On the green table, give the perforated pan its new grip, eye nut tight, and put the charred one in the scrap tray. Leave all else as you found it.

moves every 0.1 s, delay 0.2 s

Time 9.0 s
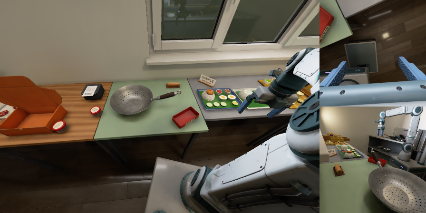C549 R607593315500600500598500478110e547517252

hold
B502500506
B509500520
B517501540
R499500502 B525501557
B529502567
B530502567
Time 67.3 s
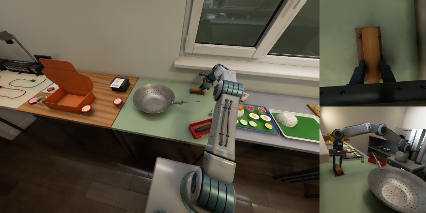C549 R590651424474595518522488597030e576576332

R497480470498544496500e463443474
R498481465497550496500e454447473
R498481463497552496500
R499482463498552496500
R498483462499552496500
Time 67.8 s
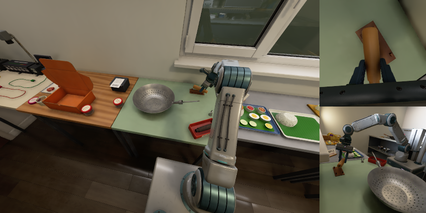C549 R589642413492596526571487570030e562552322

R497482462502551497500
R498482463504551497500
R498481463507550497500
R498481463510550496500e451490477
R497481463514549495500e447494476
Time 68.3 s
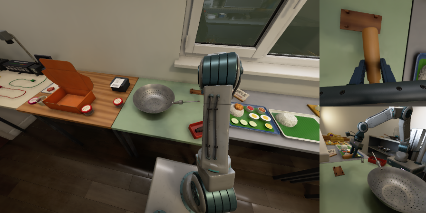C549 R588633394519595523598483489030e540539310

R497481463516548494500e443500477
R497480463518548493500e440507479
R498480463520548492500e435517482
R497479463521547491500e432527486
R496480464521546491500e434536490
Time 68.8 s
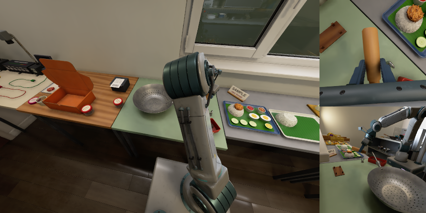C549 R587623375544588519554491417030e514536298

R494483469518540492500e443539495
R492488476514532494500e455538499
R489496487509520496500e470529500
R487502496504510498500
R488505502
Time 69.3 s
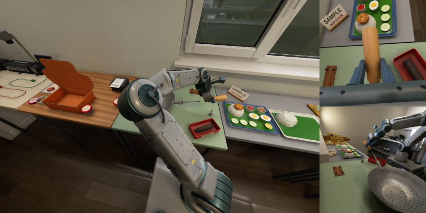C549 R585615359565576507486520403030e486551293

R492503503
R496502502
R498500500500500500500
R500500500
R500500500
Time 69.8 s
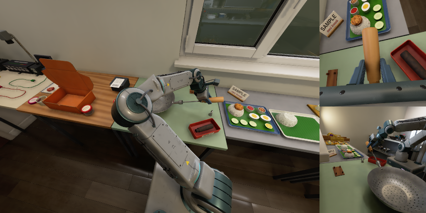C549 R580616358566575503478524405030e481556293

hold
R499500500
R498500500
R496501500
R494502501
R490504503
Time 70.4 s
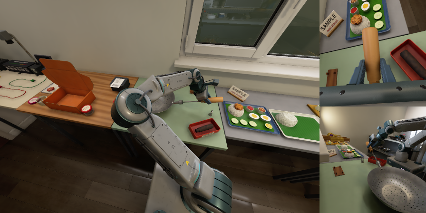C549 R579616358566575503478524405030e480557293

R487506505
R482509506
R477511507
R473513509
R471514510
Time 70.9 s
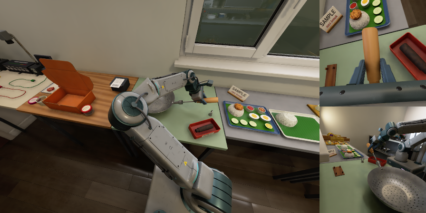C549 R573619360566575503478524405030e478559292

R472514510
R472514510
R474513509
R477511508
R482509506
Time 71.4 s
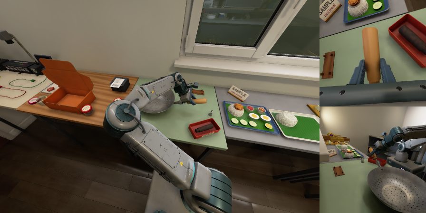C549 R559626365567575503478524405030e472566291

R486507505
R489506503
R492504502
R495503502
R497502501
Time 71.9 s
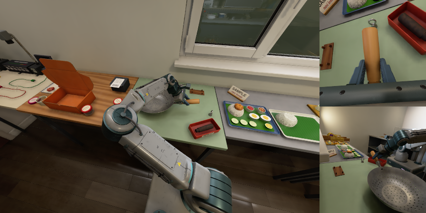C549 R551630368567575504478524405030e469571290

hold
R499501500
hold
hold
R500501500500500500517
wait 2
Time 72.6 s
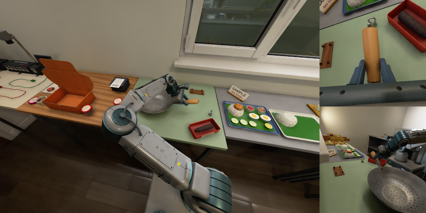C549 R549630369567574503478524405030e468572290

hold
R498497500500500500503
R493492500
R490485499499499501505
R490477498497496502500
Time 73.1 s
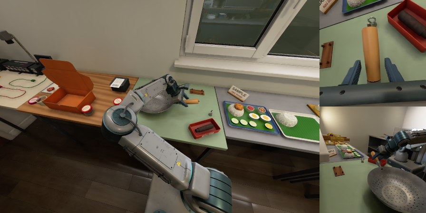C549 R549630369567574503478524406050e468572290

R501472498493490505500
R519471497488481509500
R537474495483474512500
R546477494481470514500
R546484494481469514500
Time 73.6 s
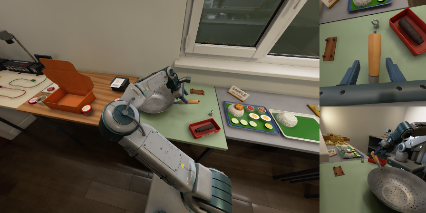C549 R549619368561579505490514402055e475560286

R545493495483467514500
R543507495485466514500
R541519495487466514500e562477511
R539530495489465514500e557487516
R536538495491464514500e554495522
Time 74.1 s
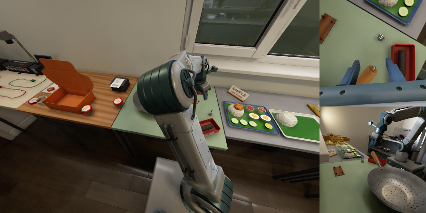C549 R571614365537593506543488411055e508533288

R536541495492464515500e552502527
R535541495493466514500
R530535496494471512500
R522525496496479508500
R512514497497488505500
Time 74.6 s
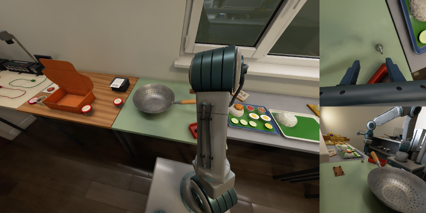C549 R589632362509599504588493453055e534532300

R504506498499495502500
R501501500
hold
hold
R501505500
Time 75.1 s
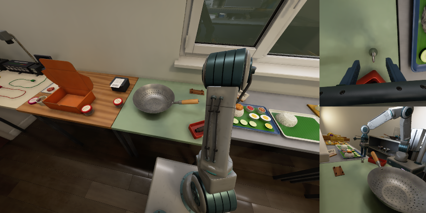C549 R595639361500600500596500473055e543535306

R501511500500500500486
R501518500
R501521500500500501483
R500521500
R500519500500500500496
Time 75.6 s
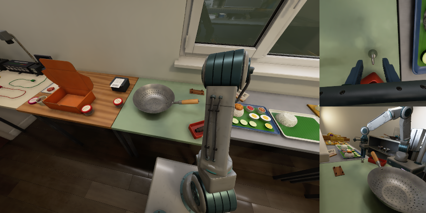C549 R595643361501600500596499473041e544536308

R500513500
R499508500
R500504500
hold
hold
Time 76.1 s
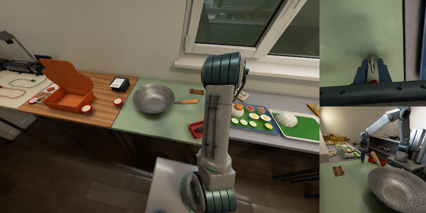C549 R595651361500600500596500473020e545540312

R500499500500500500480
hold
hold
hold
hold
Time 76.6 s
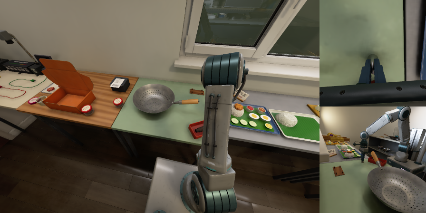C549 R595651361500600500596500473006e545540312

hold
R500493500
R500486500501498501500
R496478500506488506500
R492476499511476511500e521481474
R489474499517465516500e531481470
R485475499520458519500e535487474
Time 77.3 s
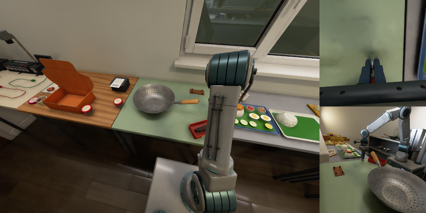C549 R594645361495600505598506483006e547537308

R484474499523456519500
R484473498526456518500
R484473498530459516500
R485473497533461515500
R486472497537464514500
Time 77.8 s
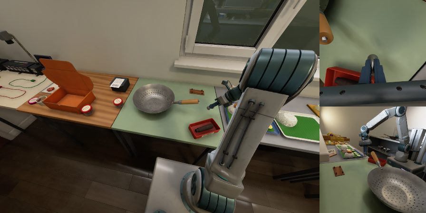C549 R587633361456587523579525556006e562531296

R486472497540466514500
R486473497540469514500
R486476497538472512500e521511505
R485484499528480509500
R484494502517488505500
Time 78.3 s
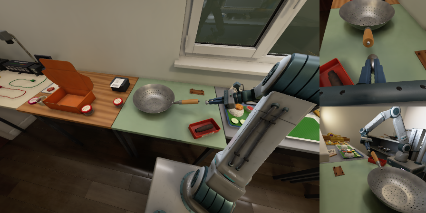C549 R579619359422553533530486594006e575532292

R486501503507495502500
R490503502
hold
hold
R500500500
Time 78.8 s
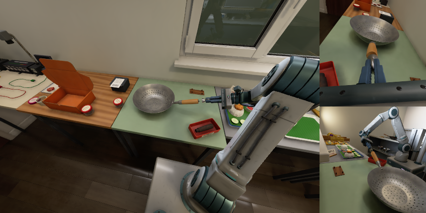C549 R573617360414541530517467593006e579535294

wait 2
R499501500
R498502500501499500500
R496503501502499500500
R495504501502499500500
R495504501
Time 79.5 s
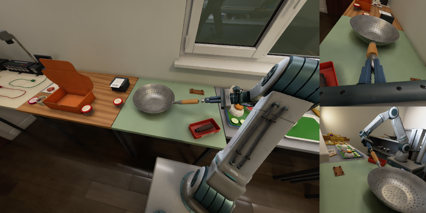C549 R572618360414541530516466593006e578535294

R495503501
R495502502
R495502502
R496502502
R497501501497501501500
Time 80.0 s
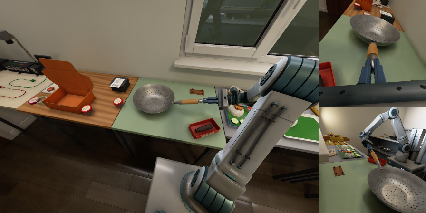C549 R570619361414540530515465592006e578535295

R498501501482508506500
R498501501464517512500
R498501501453522516500
R498501501450523517500
R498501501450523517500
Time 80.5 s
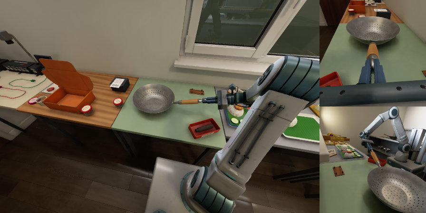C549 R569619361414541530532497595006e577535296

R498501501450523517500
R498501501450523517500e492501508
R498502501450523517500
R498502501450523517500
R498502501450523517500
